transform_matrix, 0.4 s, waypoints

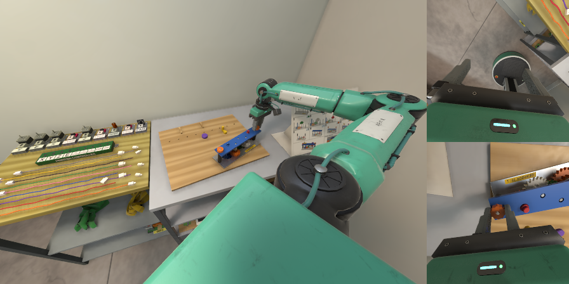R 364 -651 113, 0 0 -100, 17 98 0, 28. L 534 299 267, 0 0 -100, 0 -100 0, 110. Base. Head -46 44. Camera 111 -60 582, 50 -51 -70, -72 -70 0
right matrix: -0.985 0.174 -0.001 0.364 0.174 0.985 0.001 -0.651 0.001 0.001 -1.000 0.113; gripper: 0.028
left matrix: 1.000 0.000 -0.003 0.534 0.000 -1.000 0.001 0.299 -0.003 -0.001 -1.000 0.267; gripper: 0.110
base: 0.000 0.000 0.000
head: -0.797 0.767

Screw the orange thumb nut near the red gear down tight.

right matrix: -0.795 0.607 -0.002 0.364 0.607 0.795 0.003 -0.651 0.003 0.001 -1.000 0.113; gripper: 0.000
left matrix: 1.000 0.000 -0.002 0.535 0.000 -1.000 0.000 0.298 -0.002 0.000 -1.000 0.267
